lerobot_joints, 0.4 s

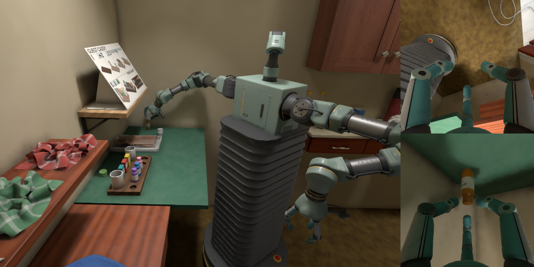R joints 99 101 -126 78 65 -45 20, 283 -840 900, 28 -57 -78, 95 3 31, 39, tips 0 -27 147, 24 14 146, -24 13 146. L joints 23 97 -51 138 95 -79 -50, 245 415 905, 0 0 -100, 50 87 0, 60, tips 0 38 146, 33 -19 146, -33 -19 146. Torso joints 409. Base. Camera 857 648 1511, -52 -74 -43, -82 57 4
{"right_j1.pos": 98.5, "right_j2.pos": 100.7, "right_j3.pos": -125.7, "right_j4.pos": 78.0, "right_j5.pos": 65.1, "right_j6.pos": -45.2, "right_j7.pos": 19.7, "right_grip.pos": 27, "right_thumb_x.pos": 0.0, "right_thumb_y.pos": -26.9, "right_thumb_z.pos": 147.0, "right_index_x.pos": 24.0, "right_index_y.pos": 14.0, "right_index_z.pos": 146.3, "right_middle_x.pos": -23.7, "right_middle_y.pos": 13.4, "right_middle_z.pos": 146.4, "left_j1.pos": 22.7, "left_j2.pos": 96.5, "left_j3.pos": -50.5, "left_j4.pos": 137.8, "left_j5.pos": 95.4, "left_j6.pos": -79.3, "left_j7.pos": -50.0, "left_grip.pos": 42, "left_thumb_x.pos": 0.0, "left_thumb_y.pos": 37.8, "left_thumb_z.pos": 146.5, "left_index_x.pos": 32.8, "left_index_y.pos": -18.8, "left_index_z.pos": 146.5, "left_middle_x.pos": -33.1, "left_middle_y.pos": -19.1, "left_middle_z.pos": 146.5, "t1.pos": 408.7, "forward.pos": 0.0, "left.pos": 0.0, "turn_left.pos": 0.0}

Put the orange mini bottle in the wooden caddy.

{"right_j1.pos": 97.4, "right_j2.pos": 97.9, "right_j3.pos": -128.9, "right_j4.pos": 74.0, "right_j5.pos": 65.8, "right_j6.pos": -40.3, "right_j7.pos": 19.4, "right_grip.pos": 27, "right_thumb_x.pos": 0.0, "right_thumb_y.pos": -26.9, "right_thumb_z.pos": 147.0, "right_index_x.pos": 24.0, "right_index_y.pos": 14.1, "right_index_z.pos": 146.2, "right_middle_x.pos": -23.9, "right_middle_y.pos": 13.4, "right_middle_z.pos": 146.4, "left_j1.pos": 22.7, "left_j2.pos": 96.6, "left_j3.pos": -50.6, "left_j4.pos": 137.8, "left_j5.pos": 95.3, "left_j6.pos": -79.2, "left_j7.pos": -50.0, "left_grip.pos": 42, "left_thumb_x.pos": 0.0, "left_thumb_y.pos": 37.9, "left_thumb_z.pos": 146.4, "left_index_x.pos": 32.8, "left_index_y.pos": -18.9, "left_index_z.pos": 146.4, "left_middle_x.pos": -33.2, "left_middle_y.pos": -19.2, "left_middle_z.pos": 146.4, "t1.pos": 408.7, "forward.pos": 0.0, "left.pos": 0.0, "turn_left.pos": 0.0}
